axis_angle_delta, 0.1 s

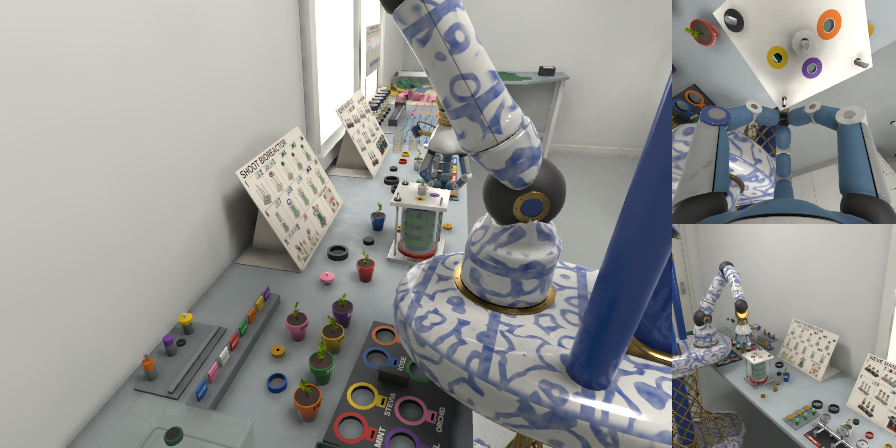R 229 -267 225, 1 0 -100, -78 -63 0, 13, tips 0 -15 132, 12 7 132, -13 7 132. Base. Camera 60 607 602, 40 -78 -48, -89 -45 -2

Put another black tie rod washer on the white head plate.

position: 0.0 0.0 0.0; rotation: -0.88 0.27 0.38 0.3; gripper: 0.0; thumb: 0.0 0.4 -0.2; index: -0.6 -0.4 -0.4; middle: 0.5 -0.3 -0.4
base: 0.0 0.0 0.0
